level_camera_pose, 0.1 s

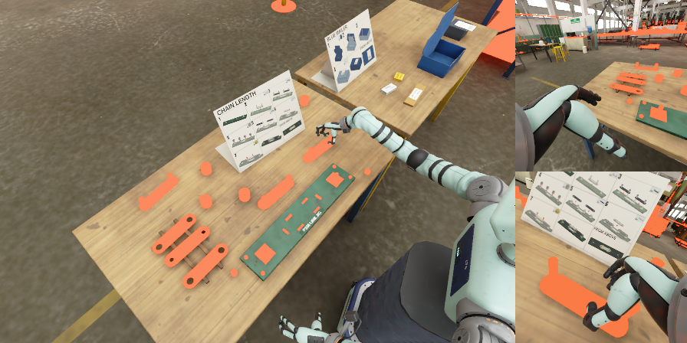R 301 1005 905, -31 91 -28, -67 0 74, 33, tips 13 8 91, 13 71 92, 5 37 62. L 116 866 142, -8 76 64, 99 0 13, 81, tips 13 10 103, 18 -89 104, 3 -89 105. Base. Camera 1916, 0 81 59, 100 0 0
R575751476469591472433500574033t500500500i500500500m500500500 L529716286492576564599500513081t500500500i500500500m500500500 B500500500

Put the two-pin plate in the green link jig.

R575760476469591472433500574033t500500501i499500500
